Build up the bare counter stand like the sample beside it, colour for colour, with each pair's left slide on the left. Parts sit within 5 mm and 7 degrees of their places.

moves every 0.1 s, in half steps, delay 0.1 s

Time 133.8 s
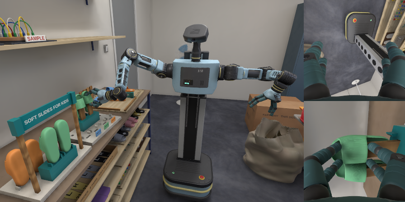C522 R401602516408525532524597495046t519470630i519532631m481532631r481468631e460542559 L666615505467592521408464515112t519566631i519434631m481434631r481566631e700577567

hold
Rr500504500
hold
hold
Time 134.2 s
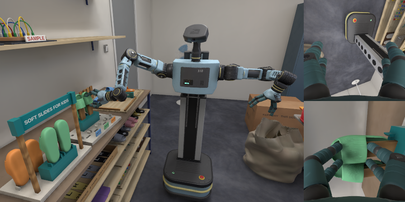C522 R401602516409525532525597496043t519471631i519531631m481532631r481468631e460543559 L666615505467592521408464515112t519566631i519434631m481434631r481566631e700577567

R500500500499498498500
hold
Rt500499500i500499500m500498500r500502500
Rt500496500i500502500m500501500r500499500
Rt500494500i500504500m500504500r500497500
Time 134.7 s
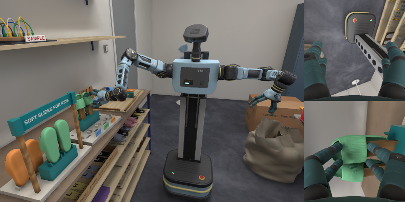C522 R401602515408526531526597496043t519471631i519530631m481531631r481469631e460542559 L666615505467592521408464515112t519566631i519434631m481434631r481566631e700577567

Rr500496500
hold
Rt500495500i500506500m500506500r500494500
Rt500494500i500506500m500506500r500494500
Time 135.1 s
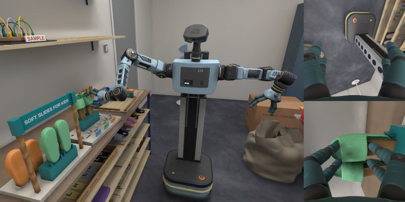C522 R401602515408526531526597496052t519466631i519534631m481534631r481466631e460542559 L666615505467592521408464515112t519566631i519434631m481434631r481566631e700577567

hold
hold
hold
R501498502
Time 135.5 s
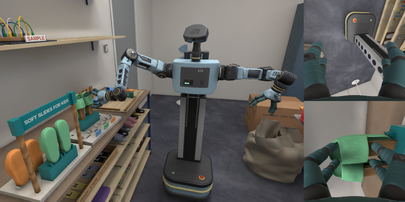C522 R401602515408526531526597496063t519460631i519539631m481540631r481461631e460542559 L666615505467592521408464515112t519566631i519434631m481434631r481566631e700577567

R503498501
R504498500
Rt500498500i500503500m500502500r500497500
R505500502
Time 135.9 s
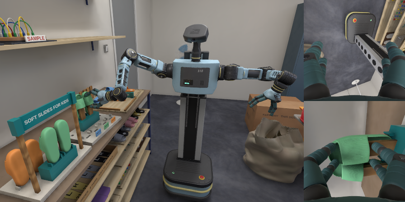C522 R401602515408526531526597496063t519460631i519539631m481540631r481460631e460542559 L666615505467592521408464515112t519566631i519434631m481434631r481566631e700577567

R509500500
R520498496r500499500
R534496491
R547496486
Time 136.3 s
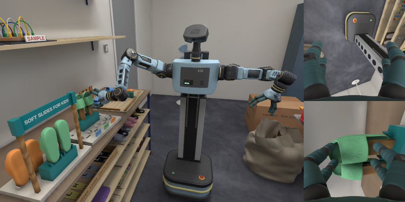C522 R403602515408526531526597496067t519458631i519542631m481541631r481458631e460542559 L666615505467592521408464515112t519566631i519434631m481434631r481566631e700577567

R553496485
R542498489
hold
hold
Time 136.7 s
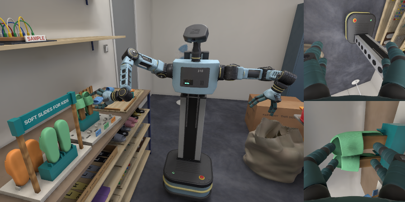C522 R411602512408526531526597496068t519458631i519542631m481542631r481458631e462541556 L666615505467592521408464515112t519566631i519434631m481434631r481566631e700577567

hold
hold
R527484494
R553470485
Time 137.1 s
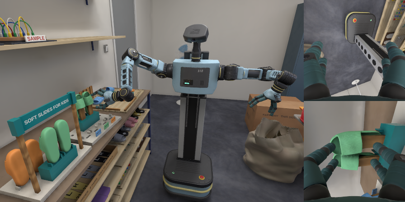C522 R411602512408526531526597496068t519458631i519542631m481542631r481458631e463541556 L666615505467592521408464515112t519566631i519434631m481434631r481566631e700577567

R583454468
R593444453497502499500
R583444431495502498500
R555452417491502496500e532504450
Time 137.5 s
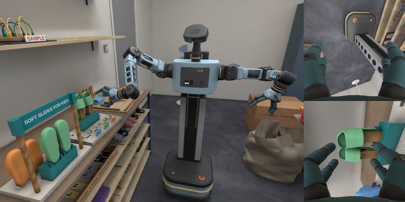C522 R424595506408526531526596495068t519458631i519542631m481542631r481458631e468537551 L666615505467592521408464515112t519566631i519434631m481434631r481566631e700577567

R494478423487502493500e509528463
R433504445484504493500e488542479
R389526477487504493500e476544497
R375534500489502497500
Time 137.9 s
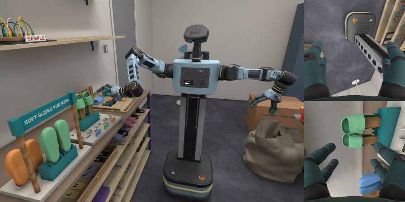C522 R425591495410531531529595489068t519458631i519542631m481542631r481458631e469540546 L666615505467592521408464515112t519566631i519434631m481434631r481566631e700577567

R386536517
R410530522
R442520518
hold
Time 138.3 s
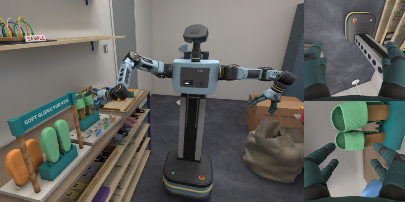C522 R406597495411534531530594484068t519458631i519542631m481542631r481458631e464547548 L666615505467592521408464515112t519566631i519434631m481434631r481566631e700577567

hold
R497500504
hold
hold
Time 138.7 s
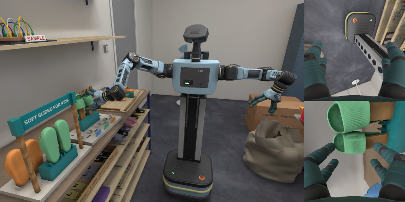C522 R403598496411533530530594484068t519458631i519542631m481542631r481458631e464547548 L666615505467592521408464515112t519566631i519434631m481434631r481566631e700577567

R487504509498496496500
R476508515495492496500
R469512519495492496500
R468512517
R471510514
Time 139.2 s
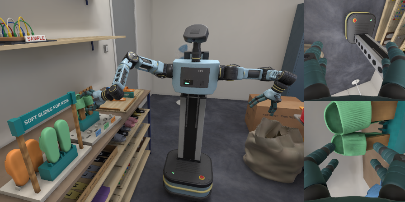C522 R400599498410535527532593484068t519458631i519542631m481542631r481458631e462547551 L666615505467592521408464515112t519566631i519434631m481434631r481566631e700577567

R474508510
R474508510
R476508511
R482506510
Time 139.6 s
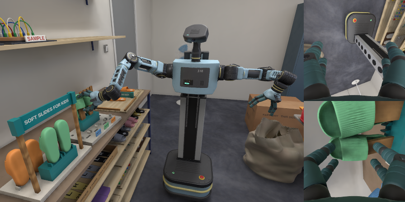C522 R395601499410536526533593484068t519458631i519542631m481542631r481458631e461548552 L666615505467592521408464515112t519566631i519434631m481434631r481566631e700577567

hold
hold
Rt500507500i500494500m500494500r500506500
Rt500513500i500488500m500488500r500512500
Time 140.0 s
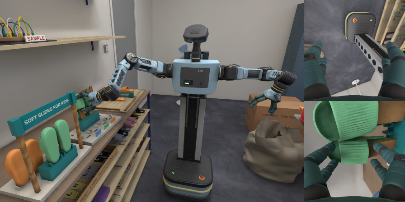C522 R393602500410536526533593484068t519458631i519542631m481542631r481458631e460549553 L666615505467592521408464515112t519566631i519434631m481434631r481566631e700577567

Rt500513500i500488500m500488500r500512500
Rt500512500i500488500m500488500r500512500
Rt500501500i500499500m500498500r500501500
Rt500502499i500496499m500495499r500504499
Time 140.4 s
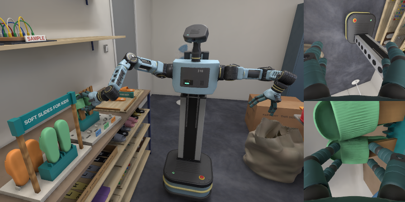C522 R393601500410536526533593484050t519467631i519534631m481535632r481466632e460548553 L666615505467592521408464515112t519566631i519434631m481434631r481566631e700577567

Rt500502499i500496499
hold
Rt500503500i500497500
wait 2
R501494502501500502500
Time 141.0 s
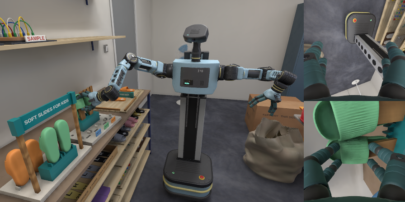C522 R393602500410536526533593484051t519466631i519534631m481535631r481466631e460549553 L666615505467592521408464515112t519566631i519434631m481434631r481566631e700577567

R504490500503500505500
R507488496508500510500
R512488493510502515500
R514490492512502518500
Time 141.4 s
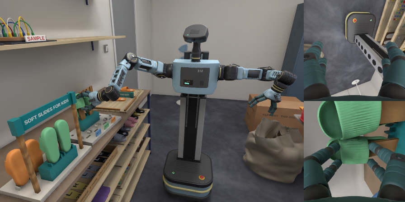C522 R394600500409532527530594486051t519467631i519534631m481535631r481466631e461548552 L666615505467592521408464515112t519566631i519434631m481434631r481566631e700577567

R517490493513502520500
R511496496510502515500
R506500499
R499508503500500500500
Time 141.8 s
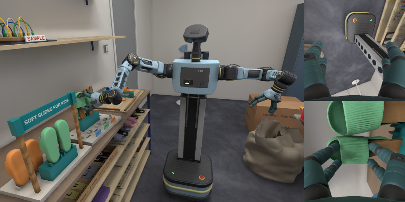C522 R396599498407521530520598492051t519467631i519534631m481535631r481466631e464549547 L666615505467592521408464515112t519566631i519434631m481434631r481566631e700577567

R494510506497500495500
R495512507496500493500
R497512506494500494500
R498512505
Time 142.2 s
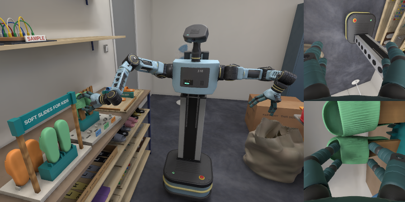C522 R395601499408524530523597491051t519467631i519534631m481535631r481466631e463550547 L666615505467592521408464515112t519566631i519434631m481434631r481566631e700577567

R499510503495500498500
R499508503
hold
hold
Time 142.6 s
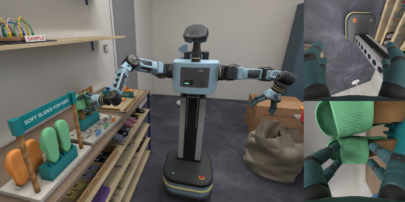C522 R395603499408525529523597489051t519466631i519534631m481534631r481466631e463550547 L666615505467592521408464515112t519566631i519434631m481434631r481566631e700577567

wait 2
R497502504t500502500i500498500m500497500r500503500
Rt500501500i500499500m500499500r500501500
Rt500499500i500501500m500501500r500499500
Rt500497500i500504500m500504500r500497500
Rt500495500i500507500m500506500r500495500
Rt500495500i500506500m500505500r500495500
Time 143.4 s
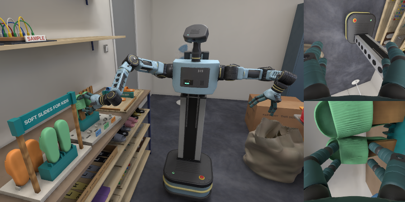C522 R395603499408525529523597489055t519464631i519535631m481536631r481463631e463551547 L666615505467592521408464515112t519566631i519434631m481434631r481566631e700577567

Rt500496500
Rt500498500r500499500
hold
R503498501
hold
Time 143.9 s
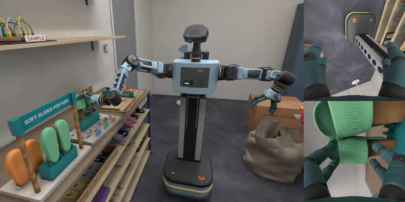C522 R395603499408526529523597489064t519459631i519540631m481540631r481459631e463550547 L666615505467592521408464515112t519566631i519434631m481434631r481566631e700577567

R505500502
R505500502t500499500i500502500m500502500r500498500
R507500501
R509498500
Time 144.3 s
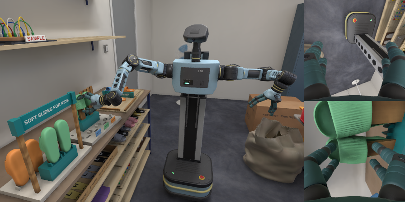C522 R396603499408526529523597489065t519459631i519541631m481540631r481459631e463550547 L666615505467592521408464515112t519566631i519434631m481434631r481566631e700577567

R520498496t500499500
R534496491
R547496486
R553496485
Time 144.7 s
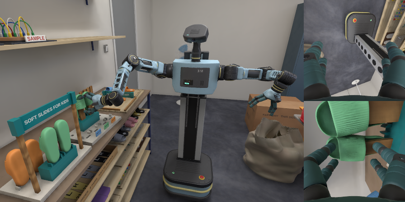C522 R399603498408526529523597489067t519458631i519541631m481541631r481458631e464550547 L666615505467592521408464515112t519566631i519434631m481434631r481566631e700577567

R542496489
hold
hold
hold
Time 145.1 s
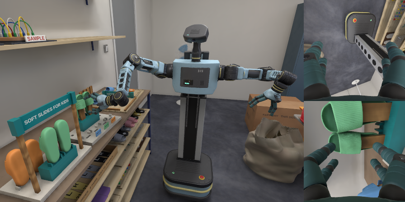C522 R406602496408525529523597489067t519458631i519542631m481541631r481458631e466548545 L666615505467592521408464515112t519566631i519434631m481434631r481566631e700577567

R499500503
hold
hold
R524492514504500498500e494494510
R546484530509502495500
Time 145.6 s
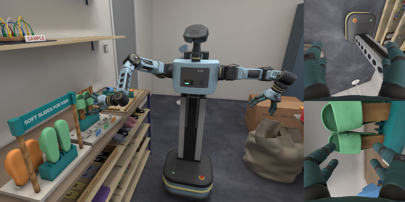C522 R407602496408526529523597489067t519458631i519542631m481541631r481458631e465548545 L666615505467592521408464515112t519566631i519434631m481434631r481566631e700577567

R560476559515502494500
R554474582519502494500
R519486581517502493500
R484500562511502496500
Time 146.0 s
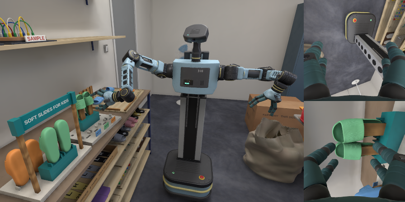C522 R415599507409526532527596498067t519458631i519542631m481541631r481458631e463543554 L666615505467592521408464515112t519566631i519434631m481434631r481566631e700577567

R471508534
R479506516
hold
hold
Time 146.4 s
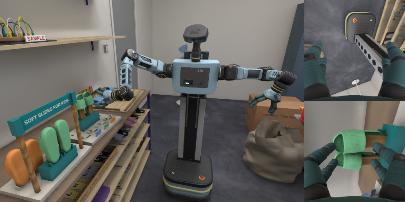C522 R411600511409526533528596500067t519458631i519542631m481541631r481458631e461543556 L665615505467592521408464515112t519566631i519434631m481434631r481566631e700577567

hold
R488504511500496500500
R476508518501492502500
R470510521501490502500
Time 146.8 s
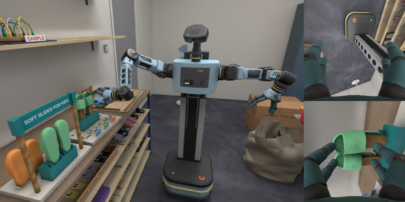C522 R410600512409526532527596501067t519458631i519542631m481541631r481458631e460543558 L666615505467592521408464515112t519566631i519434631m481434631r481566631e700577567

R469508519
R472508515
R473506513
R474506512
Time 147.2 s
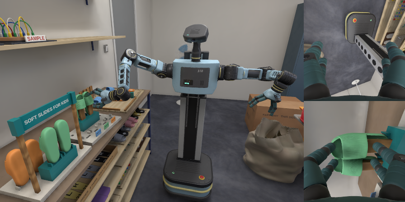C522 R405602514408525529527596502067t519458631i519542631m481541631r481458631e459544561 L666615505467592521408464515112t519566631i519434631m481434631r481566631e700577567

R474506512
R482504510
hold
hold
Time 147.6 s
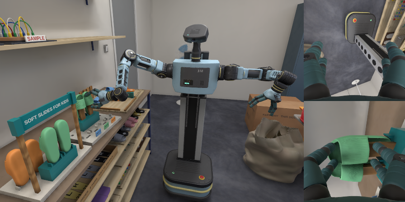C522 R401602516408525529527596502067t519458631i519542631m481541631r481458631e458544562 L666615505467592521408464515112t519566631i519434631m481434631r481566631e700577567

Rt500506500i500494500m500494500r500506500
Rt500512500i500488500m500488500r500512500
Rt500512500m500488500r500512500
Rt500512500i500488500m500488500r500512500
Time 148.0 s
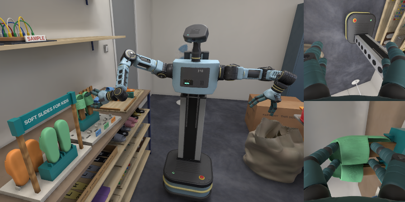C522 R401602516408525529527596502052t519466631i519535631m481534631r481465631e458544562 L666615505467592521408464515112t519566631i519434631m481434631r481566631e700577567

Rt500501500i500498500m500498500r500502500
Rt500502499i500495499m500496499r500503499
Rr500503499
Rm500495499
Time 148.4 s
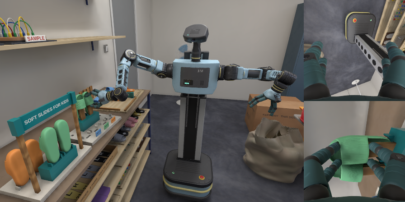C522 R401603516408525529527596502051t519467631i519534631m481534631r481466631e458544562 L666615505467592521408464515112t519566631i519434631m481434631r481566631e700577567

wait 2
R499494503498500501500
R499492503495502503500
R497490504490504503500
R496492502487506505500
